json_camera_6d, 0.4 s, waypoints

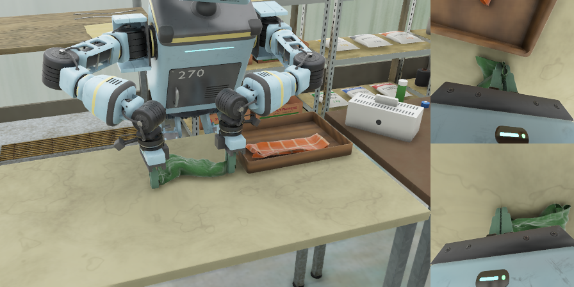R -172 112 1323, 1 87 49, -35 -45 82, 1. L 44 72 1390, -1 87 49, 34 46 -82, 5. Base. Camera 757, 0 -87 -49
{"right": {"position": [-0.172, 0.112, 1.323], "rotation": [-0.935, 0.177, -0.308, -0.355, -0.452, 0.818], "gripper": 0.001}, "left": {"position": [0.044, 0.072, 1.390], "rotation": [0.941, -0.161, 0.299, 0.340, 0.461, -0.820], "gripper": 0.005}, "base": [0.000, 0.000, 0.000]}

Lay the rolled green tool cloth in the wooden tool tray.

{"right": {"position": [-0.174, 0.109, 1.319], "rotation": [-0.936, 0.178, -0.303, -0.351, -0.459, 0.816], "gripper": 0.049}, "left": {"position": [0.044, 0.073, 1.391], "rotation": [0.940, -0.161, 0.300, 0.340, 0.460, -0.820], "gripper": 0.000}, "base": [0.000, 0.000, 0.000]}
